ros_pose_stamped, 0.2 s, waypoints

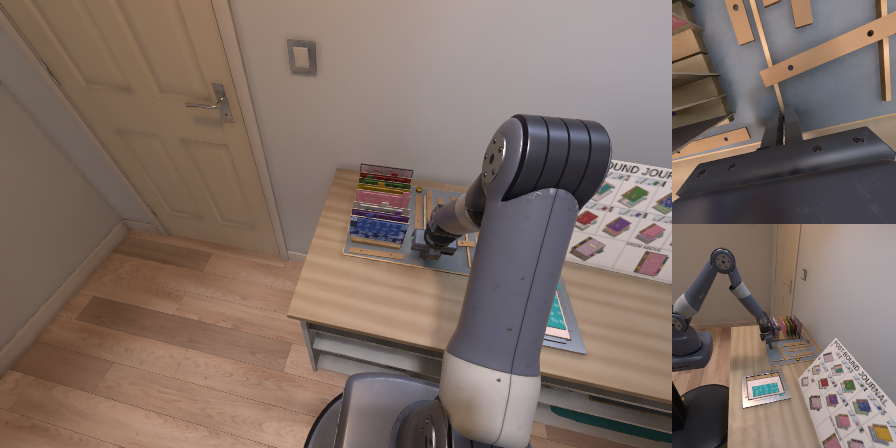R 534 17 22, 24 1 -97, 4 -100 0, 6. Base. Camera 17 171 731, 62 14 -77, 22 -97 0
pose: {position: {x: 0.5340, y: 0.0166, z: 0.0225}, orientation: {x: -0.992, y: -0.022, z: -0.123, w: 0.002}}
gripper: {position: 0.0061}
base: {forward: 0.0000, left: 0.0000, turn_left: 0.000}

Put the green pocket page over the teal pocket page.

pose: {position: {x: 0.4715, y: 0.0196, z: 0.0219}, orientation: {x: -0.993, y: -0.018, z: -0.116, w: 0.001}}
gripper: {position: 0.0000}
base: {forward: 0.0001, left: -0.0004, turn_left: 0.001}
